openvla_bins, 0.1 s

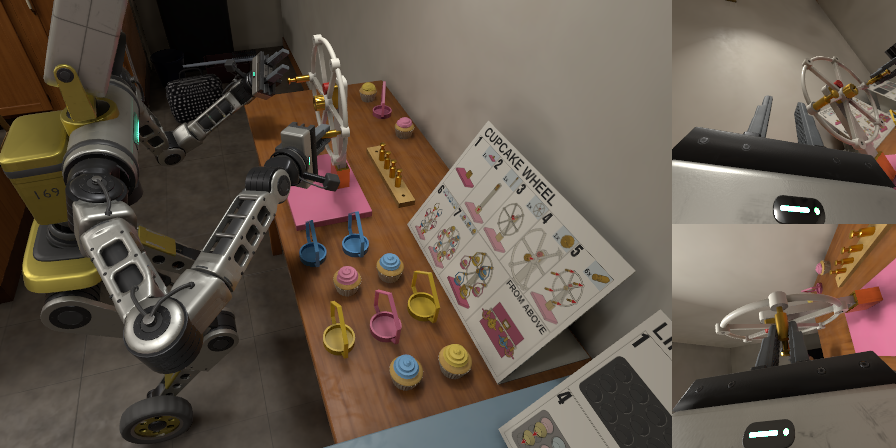R -25 -180 917, 43 -55 71, 4 80 60, 14. L -134 -417 1161, 64 -16 -75, 2 98 -18, 32. Base. Camera 768, 0 -72 -70

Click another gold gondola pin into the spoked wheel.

129 128 128 128 128 128 0 128 128 128 128 128 128 75 128 128 128
